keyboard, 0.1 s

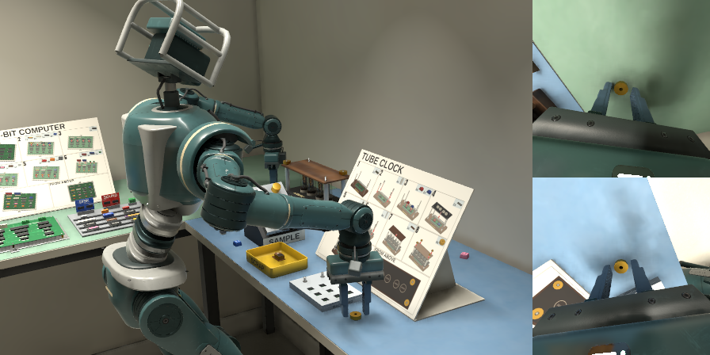R 153 688 1308, 0 100 0, -99 0 -12, 34. L -10 687 2232, -1 100 0, 11 0 99, 34. Base. Camera 1512, -2 28 96, 100 5 0

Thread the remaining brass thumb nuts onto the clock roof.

R> f2 L> f3
